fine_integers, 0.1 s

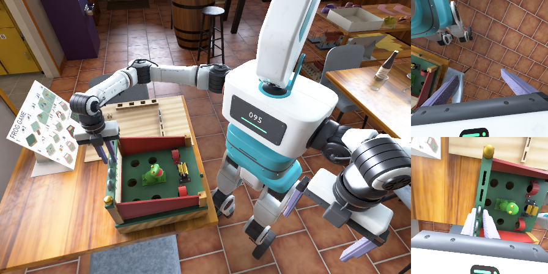R 514 -353 256, 0 0 -100, -85 53 0, 21. L 319 304 419, 0 0 -100, 0 100 0, 128. Base. Camera 647 256 939, -50 -47 -73, -70 71 2
51421,-35316,25631,-15225,27478,-3,2086,31924,30391,41866,7,31412,0,12800,0,0,0

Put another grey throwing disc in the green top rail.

49686,-36532,27761,-15243,27492,5,2086,31909,30390,41867,7,31410,-1,12800,0,4,2
